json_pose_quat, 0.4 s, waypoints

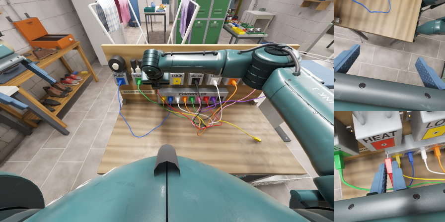R 569 44 210, 57 -1 -82, 0 -100 1, 12. L 380 402 324, 0 -44 -90, -100 0 0, 110. Base. Head 0 49. Camera 107 0 544, 66 0 -75, 0 -100 0
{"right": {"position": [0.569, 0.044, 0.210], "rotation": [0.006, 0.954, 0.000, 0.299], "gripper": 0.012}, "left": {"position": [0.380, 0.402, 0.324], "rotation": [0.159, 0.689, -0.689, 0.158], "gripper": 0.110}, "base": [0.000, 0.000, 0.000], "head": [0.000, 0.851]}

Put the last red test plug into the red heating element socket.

{"right": {"position": [0.571, 0.045, 0.210], "gripper": 0.000}}
